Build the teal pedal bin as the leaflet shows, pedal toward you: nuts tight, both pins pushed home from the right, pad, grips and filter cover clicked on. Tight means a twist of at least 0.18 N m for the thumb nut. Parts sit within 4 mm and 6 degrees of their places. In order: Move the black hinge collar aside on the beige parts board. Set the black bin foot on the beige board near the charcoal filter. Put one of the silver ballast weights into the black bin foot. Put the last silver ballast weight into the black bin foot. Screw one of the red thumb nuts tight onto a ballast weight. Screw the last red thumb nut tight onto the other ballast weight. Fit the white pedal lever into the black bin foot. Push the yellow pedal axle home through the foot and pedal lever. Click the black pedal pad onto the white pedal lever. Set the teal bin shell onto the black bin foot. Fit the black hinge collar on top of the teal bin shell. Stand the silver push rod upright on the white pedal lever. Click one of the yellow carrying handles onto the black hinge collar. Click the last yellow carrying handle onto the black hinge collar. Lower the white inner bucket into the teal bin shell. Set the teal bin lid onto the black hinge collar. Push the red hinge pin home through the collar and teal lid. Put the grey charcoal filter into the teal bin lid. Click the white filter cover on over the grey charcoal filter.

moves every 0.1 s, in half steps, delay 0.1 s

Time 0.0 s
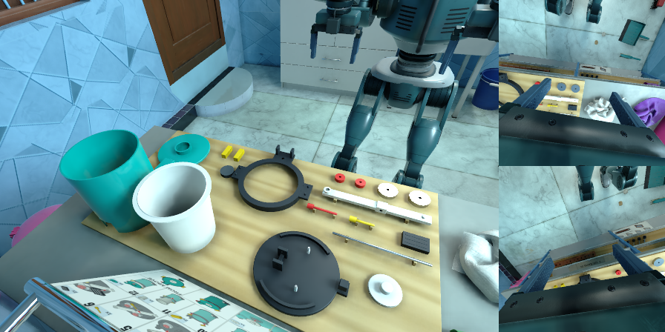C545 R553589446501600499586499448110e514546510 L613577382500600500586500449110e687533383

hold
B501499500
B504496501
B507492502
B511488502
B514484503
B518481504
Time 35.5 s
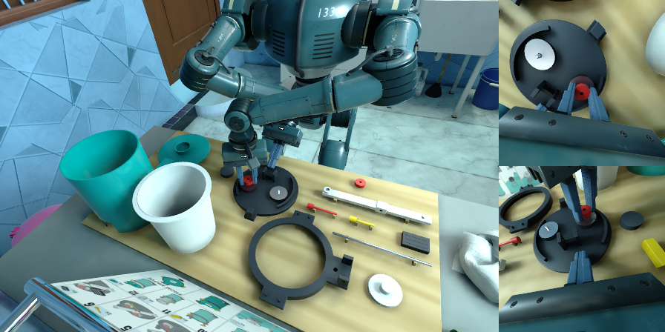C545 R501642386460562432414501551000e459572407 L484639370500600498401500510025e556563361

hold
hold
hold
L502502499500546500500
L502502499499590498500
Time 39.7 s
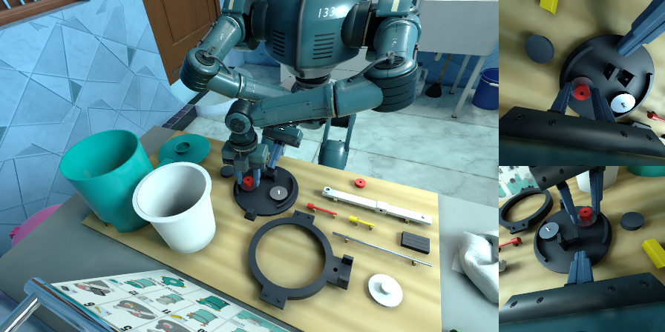C545 R501642386460562432414501551000e459572407 L484639370499600499600501494039e556566360

L500500500503390501500e496492500
Re502498499 L500500500503390501500
L499500498501390502500
L499500498501388502500
L500502500501388502500
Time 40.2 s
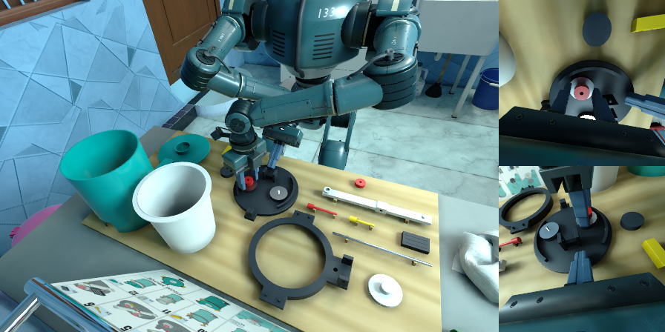C545 R501642386460562432414501551000e459571407 L484639370499600499554502584039e556565360

L500502500503390501500
L500500500503388501500
L499500498500388500500
L499500498500388500500
L500502500501390502500
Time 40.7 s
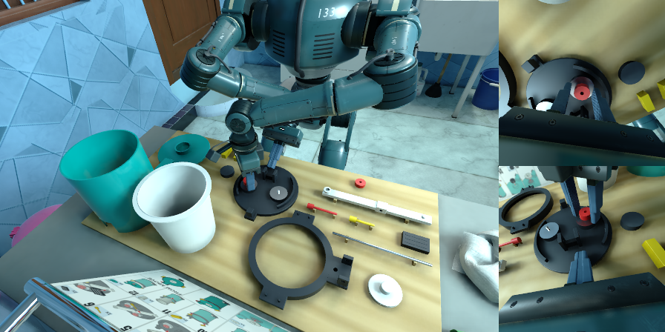C545 R501642386460562432414501551000e459571407 L484639370500600499453501588039e556565361

L500502500501390502500
L499500498501388502500e496494502
L499500498503388501500
L500500500503390501500
L500500500501388502500
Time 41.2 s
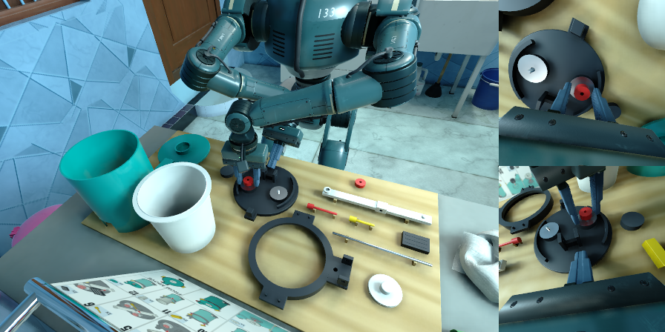C545 R501642386460562432414501551000e459571407 L484639370500600499400500503039e556564361

L499500498500390500500
L499502498501398502461e496490502
L500502500501436502500
L500500500502478499500
L500500500502496499500
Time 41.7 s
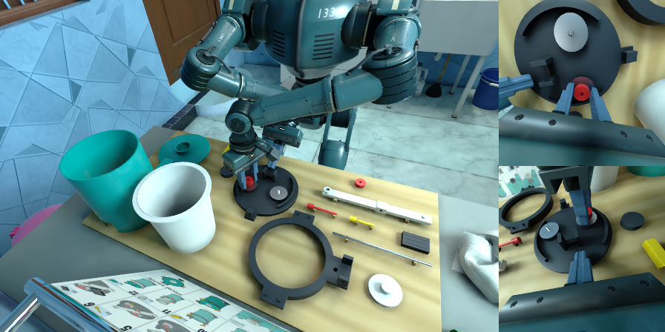C545 R501642386460562432414501551000e459571407 L484639370499600499429498430027e555562361

L500500500500500500500
hold
hold
L500500500499548498500
L500500500499594498500
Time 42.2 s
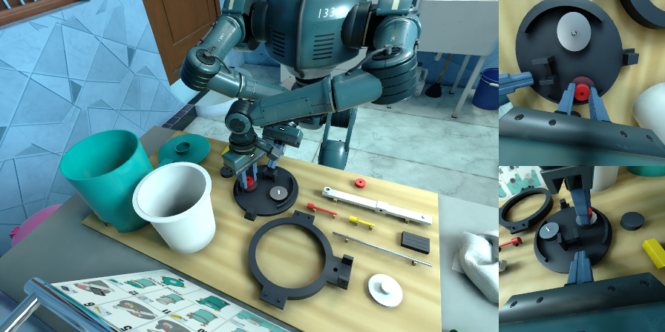C545 R501642386460562432414501551000e459571407 L484639370500600499420499440026e555563361

L500500500499608498500
L502500499499610498500
L502500499499612498500
L502500499499612498500
L500500500498612496500
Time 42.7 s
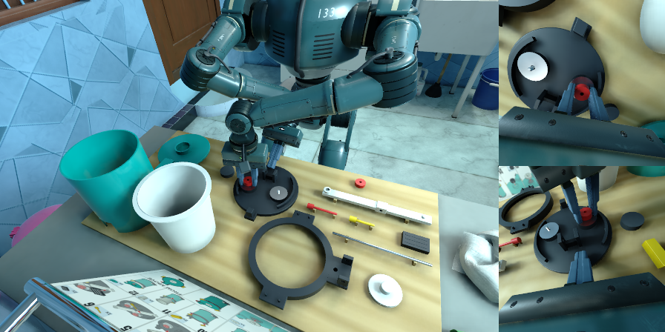C545 R501642386460562432414501551000e459571407 L484639370499600499408499540026e556564360

L502500499496612497500
L502500499497612499500
L502500499497610499500
L502500499496610497500
L502500499496612497500
